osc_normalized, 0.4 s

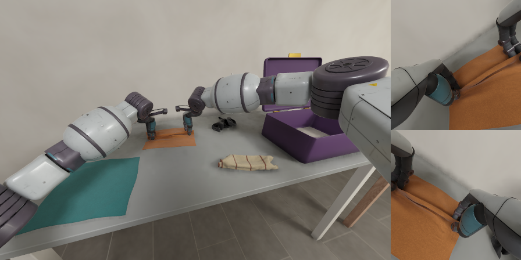R 982 -188 820, 0 1 -100, 100 0 0, 6, tips 22 47 152, 30 72 154, 6 73 153. L 984 17 819, 4 -1 -100, -100 0 -4, 0, tips 22 -52 151, 29 -71 154, 7 -68 152. Base. Head -16 28. Camera 277 -25 1209, 85 -24 -46, -28 -96 0

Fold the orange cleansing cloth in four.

[-0.034, -0.004, 0.001, -0.008, 0.037, 0.000, 0.55, -0.001, -0.023, 0.000, 0.001, 0.040, 0.003, 0.000, 0.029, 0.007, 0.000, 0.000, 0.000, 0.000, 0.000, 0.000, 1.00, 0.000, 0.000, 0.000, 0.000, 0.000, 0.000, 0.000, 0.000, 0.000, 0.000, 0.000, 0.000, 0.000, 0.000]
